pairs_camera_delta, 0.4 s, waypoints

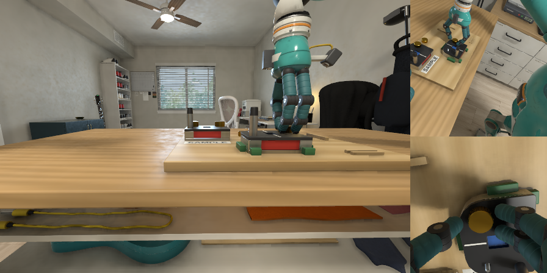R 154 -26 314, 1 98 18, -8 18 -98, 31, tips 0 -24 145, 12 24 147, -12 24 146. L -222 -260 124, 88 44 20, 27 -11 -96, 126, tips 0 75 145, 12 -74 147, -12 -74 147. Base. Camera 87, 0 -99 -17

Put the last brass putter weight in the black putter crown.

R: position x=+0 y=-26 z=-2 rotation rx=+3.7 ry=-0.9 rz=+0.6 grip=+1 thumb thumb_x=+0 thumb_y=+0 thumb_z=+0 index index_x=+0 index_y=-1 index_z=+0 middle middle_x=+0 middle_y=+1 middle_z=+0
